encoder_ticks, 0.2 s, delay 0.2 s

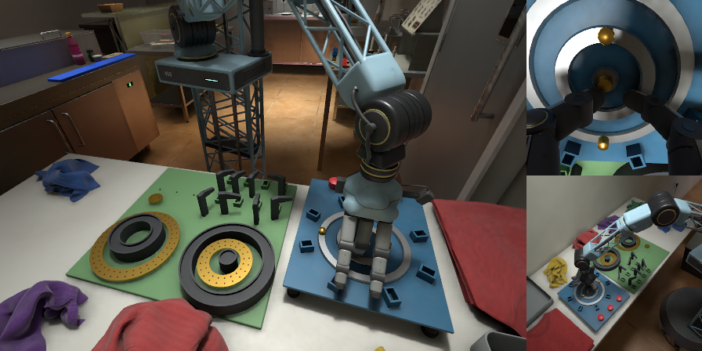R joints -62 62 -2 67 2 51 49, 471 740 79, 0 0 -100, 98 19 0, 18, tips 0 -22 175, 30 124 157, 0 19 177, -30 125 156. Torso joints 574. Camera 889 744 533, -70 -39 -60, -47 88 -3
1344,2749,2029,2814,2071,2628,2606,18,0,-22,175,30,124,157,0,19,177,-30,125,156,574

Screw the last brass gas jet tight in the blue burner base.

1332,2738,2043,2837,2023,2584,2514,19,0,-21,176,30,124,157,0,20,178,-30,125,156,574
